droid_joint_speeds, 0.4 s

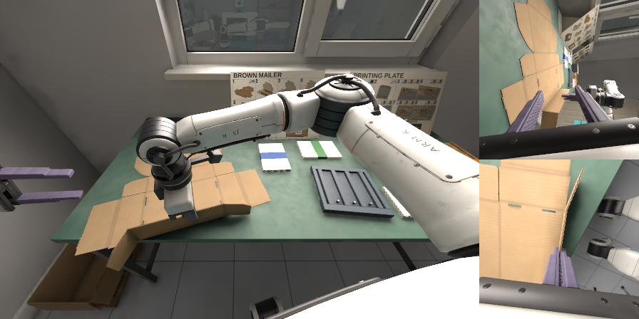R joints 94 7 -96 97 -89 84 -1, 391 44 792, 4 1 -100, -100 -2 -4, 2. L joints 79 49 -102 29 -7 105 -19, 526 338 860, 0 -96 -28, 6 -28 96, 70. Torso joints 236. Base. Head -16 44. Camera 149 -22 1209, 69 -20 -69, -27 -96 0

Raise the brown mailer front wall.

[-0.01, 0.42, 0.18, 0.50, 0.04, -0.18, -0.16, 1.00, 0.00, 0.00, 0.00, 0.01, 0.00, 0.00, 0.00, 0.45, 0.000, 0.000, 0.000, 0.000, 0.00, 0.00]
